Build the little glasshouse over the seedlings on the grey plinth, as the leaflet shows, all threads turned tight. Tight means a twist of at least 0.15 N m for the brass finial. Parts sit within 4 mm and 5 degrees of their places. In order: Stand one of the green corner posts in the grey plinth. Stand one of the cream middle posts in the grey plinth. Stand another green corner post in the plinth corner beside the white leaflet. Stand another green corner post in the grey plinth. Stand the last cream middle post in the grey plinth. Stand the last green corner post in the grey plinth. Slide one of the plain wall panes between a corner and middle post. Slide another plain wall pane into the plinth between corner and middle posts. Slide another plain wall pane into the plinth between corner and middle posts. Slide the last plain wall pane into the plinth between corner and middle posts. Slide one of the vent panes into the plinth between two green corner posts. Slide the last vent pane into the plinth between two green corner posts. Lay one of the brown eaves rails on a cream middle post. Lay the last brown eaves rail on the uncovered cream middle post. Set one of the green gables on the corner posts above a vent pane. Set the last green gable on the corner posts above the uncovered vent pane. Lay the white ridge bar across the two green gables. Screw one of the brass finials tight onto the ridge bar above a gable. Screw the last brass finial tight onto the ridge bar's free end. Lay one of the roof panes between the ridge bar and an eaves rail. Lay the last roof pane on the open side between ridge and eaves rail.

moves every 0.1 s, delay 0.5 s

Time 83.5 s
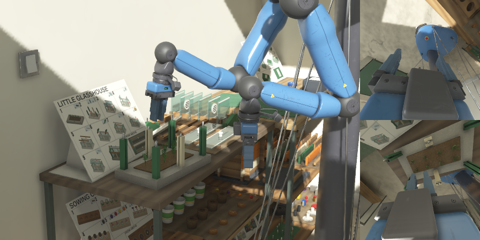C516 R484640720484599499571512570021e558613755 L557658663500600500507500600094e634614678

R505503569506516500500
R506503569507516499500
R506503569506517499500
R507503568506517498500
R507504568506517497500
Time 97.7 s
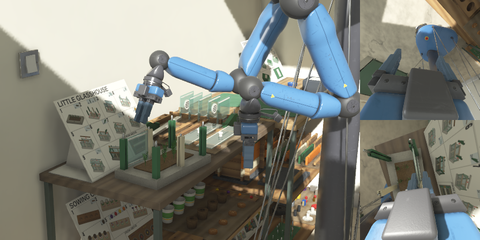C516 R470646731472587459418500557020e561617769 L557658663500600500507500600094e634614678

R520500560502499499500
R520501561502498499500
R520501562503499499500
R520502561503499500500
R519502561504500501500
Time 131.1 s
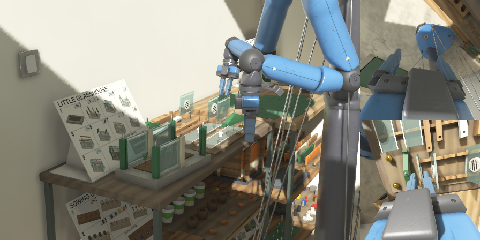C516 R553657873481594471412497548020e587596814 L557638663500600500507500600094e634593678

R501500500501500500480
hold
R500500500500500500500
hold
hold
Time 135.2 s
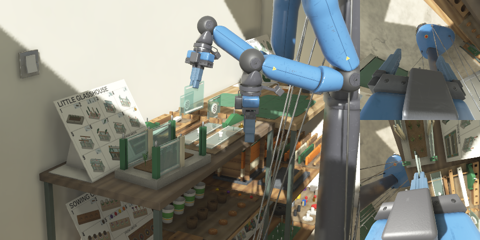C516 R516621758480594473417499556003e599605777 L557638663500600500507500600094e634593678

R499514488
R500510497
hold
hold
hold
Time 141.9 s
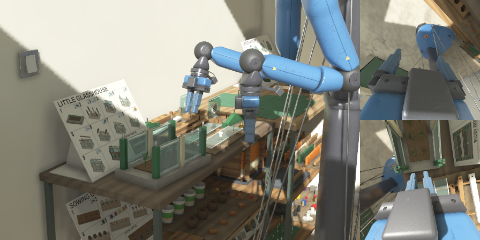C516 R515645762479593468417500556020e605605777 L557638663500600500507500600094e634593678

R511501564499499501500
R512501564499498501500
R513501564499498502500
R514501564500499502500
R514501564502500502500
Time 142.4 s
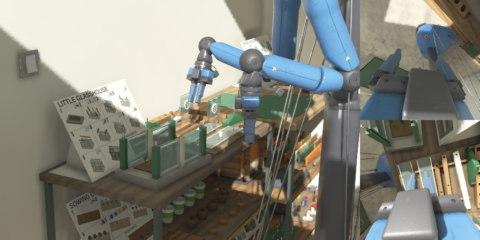C516 R518644797477590464415499553020e600605776 L557638663500600500507500600094e634593678

R516502564502500503500
R518503564
R519503563500499500500
R521504562498498499500
R522506556497498499500
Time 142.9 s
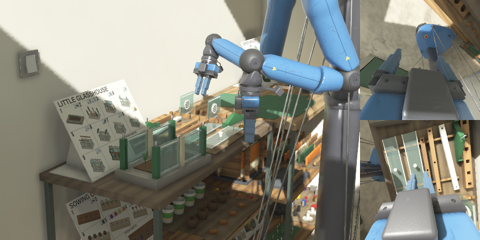C516 R526645832474589462414497551020e589604789 L557638663500600500507500600094e634593678

R522509548498498499500
R517512534499499499500
R509514517
R503512505
R500506501501500500500
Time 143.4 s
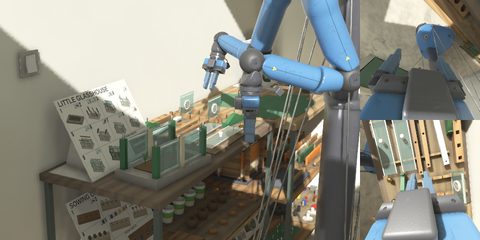C516 R536647866473587459413496549020e583596813 L557638663500600500507500600094e634593678

hold
hold
hold
hold
R502507500
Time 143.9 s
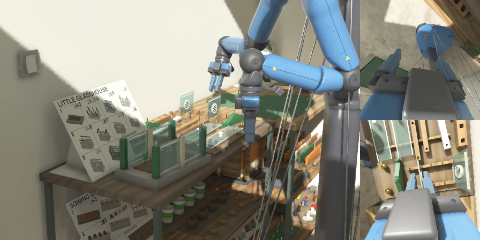C516 R542653878474586457412497548020e582587829 L557638663500600500507500600094e634593678

R503514501
R502517501
R500518500500500499500
R500514500
R500508500
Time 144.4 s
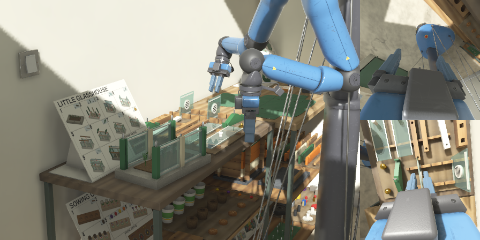C516 R542654878474587457412497548020e582587829 L557638663500600500507500600094e634593678

R500503501
R500501500
hold
R501500499500500500480
hold
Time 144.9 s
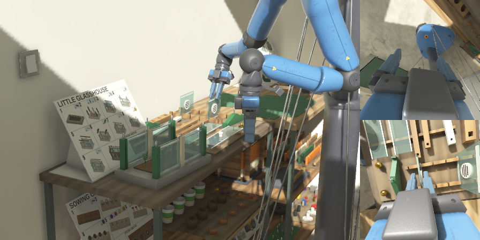C516 R543662878474586457412498548020e581584832 L557638663500600500507500600094e634593678

R500500500
hold
hold
hold
R500499500
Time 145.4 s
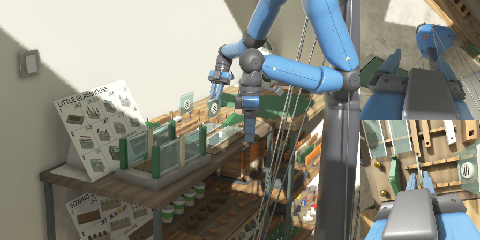C516 R543663878474587457412498548020e581584832 L557638663500600500507500600094e634593678

R500494500
R500489500
R500484500
R500481500
R500485499
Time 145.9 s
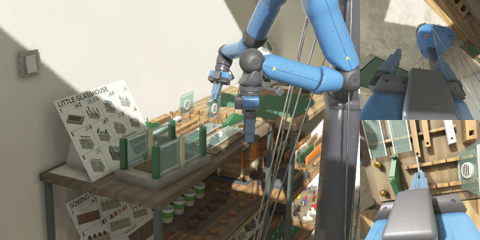C516 R543663879474587457412498548003e581584832 L557638663500600500507500600094e634593678

R500491500
R500496500
hold
hold
R494492492500502500500
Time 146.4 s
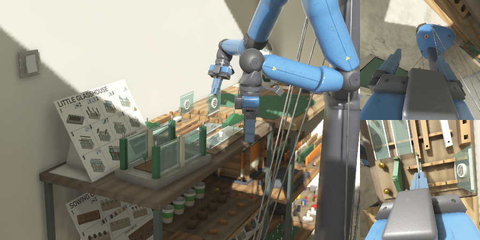C516 R543656879474587457412498548003e581586830 L557638663500600500507500600094e634593678

R487485482500505500500
R480482468500509500500
R475481455499513500500
R473481447499517501500
R474481445499519501500
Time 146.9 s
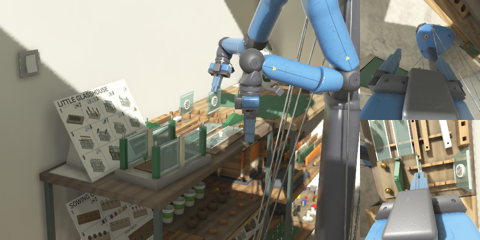C516 R543654878474587457413498549003e582587829 L557638663500600500507500600094e634593678

R476481445499522500500
R478482445499524500500
R479482444499525501500
R480482444499525501500
R482482444499526501500
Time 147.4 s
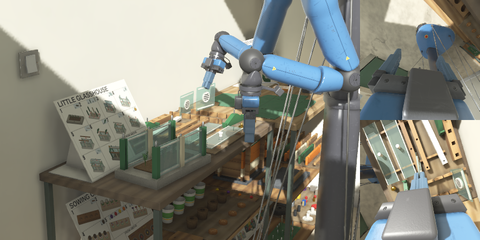C516 R530644857465587465427498568003e584598808 L557638663500600500507500600094e634593678

R484482444499527501500
R486483445499527501500
R488484446499526501500
R489485448499524501500
R490486450499522501500
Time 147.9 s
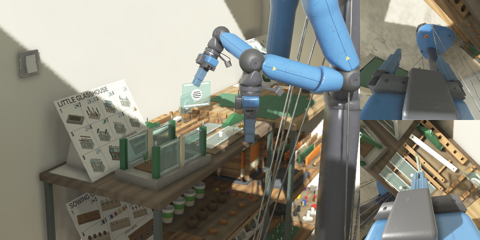C516 R519634827453587484465498594003e595605781 L557638663500600500507500600094e634593678

R492487449499521500500
R493488447499520500500
R494489445499519501500
R496491442499518500500
R498495443499516500500
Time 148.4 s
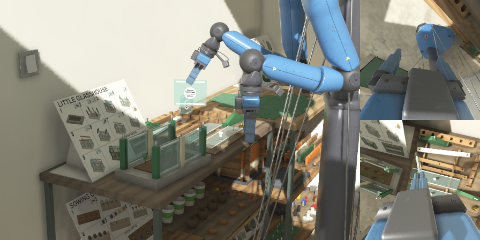C516 R512624794451587510517499598003e613604774 L557638663500600500507500600094e634593678

R500500450499512500500
R501506463499508499500
R502512481
R501513494499501500500
hold
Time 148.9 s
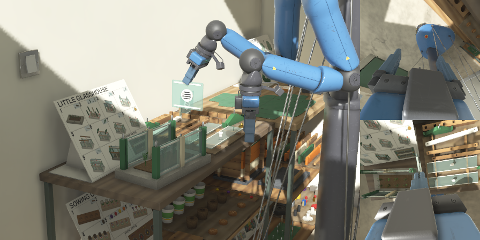C516 R509619767456586525548500588003e604605779 L557638663500600500507500600094e634593678

R500502500500500500500
hold
hold
hold
R499502499501500500500
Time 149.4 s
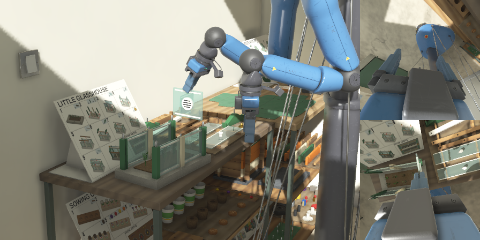C516 R510623754459587528557501582003e596605776 L557638663500600500507500600094e634593678

R499504499502500500500
R499505500
R500505500
R500505500
R500504500
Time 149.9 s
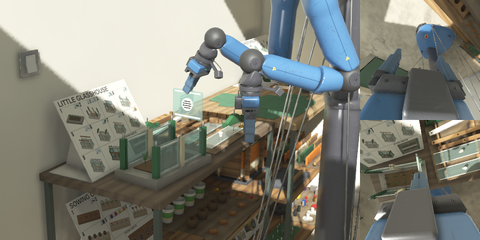C516 R510624754459587528557500582003e596605776 L557638663500600500507500600094e634593678

R500504500
R501505500
R501505500
R500505500
R500505500
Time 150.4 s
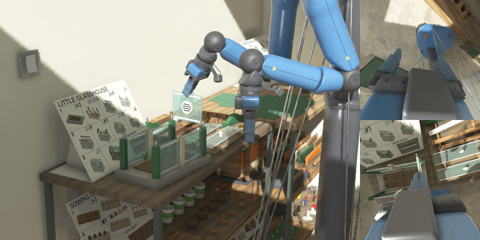C516 R510627753459586530557499582003e597605776 L557638663500600500507500600094e634593678

R500505500
R500505500
R500505500
R500505500
R501503500
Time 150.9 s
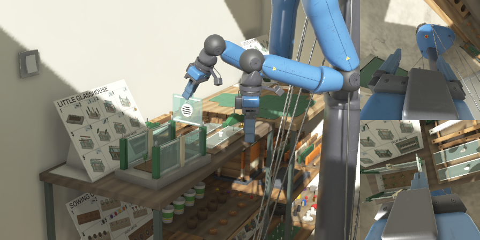C516 R510630753459586530557499582003e598605776 L557638663500600500507500600094e634593678

R501501500
R500500500
hold
hold
R500507500
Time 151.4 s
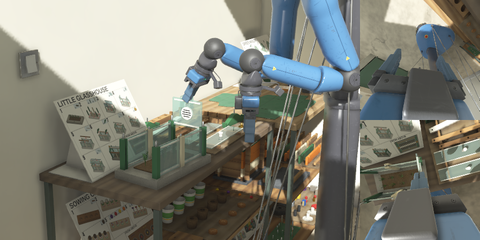C516 R510632753459586530557499582003e598605777 L557638663500600500507500600094e634593678

R500516500
R500525501
R500530500
R501533500
R501532500
R501527500
